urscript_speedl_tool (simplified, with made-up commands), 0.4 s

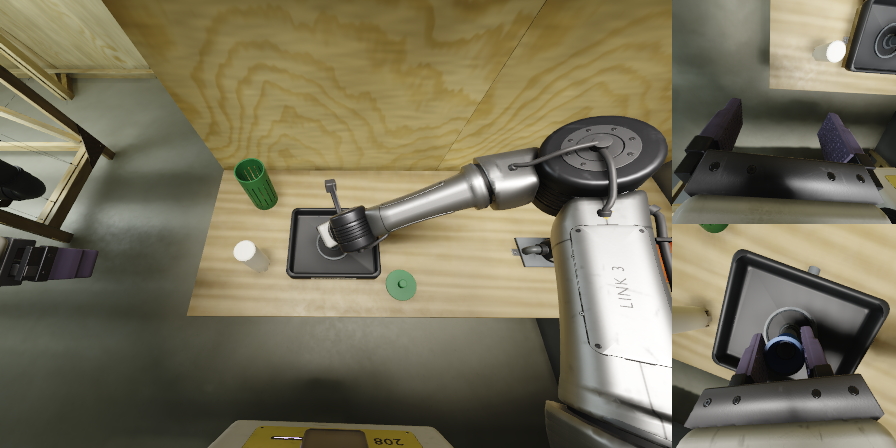R -9 550 234, -24 89 39, 87 2 49, 41. L -403 307 83, 5 97 23, 99 -2 -12, 94. Base. Head 2 66. Camera 715, 0 91 41, 100 0 0

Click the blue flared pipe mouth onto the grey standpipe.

right: speedl(in_tool([-0.005, 0.000, 0.016, 0.01, 0.00, -0.02]), a=5)
right: rq_move(178)
left: speedl(in_tool([0.000, 0.000, 0.000, 0.00, 0.00, 0.00]), a=5)
left: rq_move(0)
set_base([0.000, 0.000, 0.000])
set_head([0.00, 0.00])
